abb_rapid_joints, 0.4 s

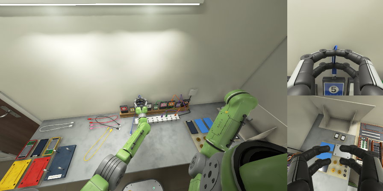R joints 46 -28 87 74 120 120 -110, 355 -591 325, 16 -62 -77, -97 -26 0, 21, tips 18 -18 131, 18 18 131, -18 18 131, -18 -18 131. L joints -37 -2 56 21 46 49 21, 678 -70 212, 99 -2 13, -2 -100 0, 0, tips 19 6 131, 18 -5 131, -18 -9 131, -18 6 131. Torso joints 800. Base. Camera 114 -15 801, 71 -11 -69, -15 -99 0
T_ROB_R: MoveAbsJ [45.6,-27.6,87.3,74.1,120.5,120.0,-110.2], vmax, fine, tool0;
T_ROB_R: g_MoveTo 20.7;
T_ROB_R: Set_thumb [18.2,-18.4,130.9];
T_ROB_R: Set_index [18.4,18.3,130.7];
T_ROB_R: Set_middle [-18.4,18.3,130.6];
T_ROB_R: Set_ring [-18.4,-18.2,130.9];
T_ROB_L: MoveAbsJ [-36.8,-2.1,55.5,20.9,46.1,49.0,20.8], vmax, fine, tool0;
T_ROB_L: g_MoveTo 0.0;
T_ROB_L: Set_thumb [19.3,6.3,130.9];
T_ROB_L: Set_index [18.4,-5.1,131.0];
T_ROB_L: Set_middle [-18.4,-8.8,131.2];
T_ROB_L: Set_ring [-18.4,6.3,131.2];
Set_torso [800.2];
Set_base [0.0,0.0,0.0];

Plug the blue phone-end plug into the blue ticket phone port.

T_ROB_R: g_MoveTo 20.6;
T_ROB_R: Set_thumb [18.2,-18.7,130.9];
T_ROB_R: Set_index [18.4,18.2,130.8];
T_ROB_R: Set_middle [-18.4,18.6,130.8];
T_ROB_R: Set_ring [-18.4,-18.0,131.0];
T_ROB_L: MoveAbsJ [-37.1,-1.2,54.1,20.4,46.1,50.1,21.1], vmax, fine, tool0;
T_ROB_L: Set_thumb [18.5,-18.0,108.8];
T_ROB_L: Set_index [18.4,29.0,95.2];
T_ROB_L: Set_middle [-18.4,26.2,96.1];
T_ROB_L: Set_ring [-18.4,-28.7,95.1];
Set_base [0.0,-0.1,0.0];
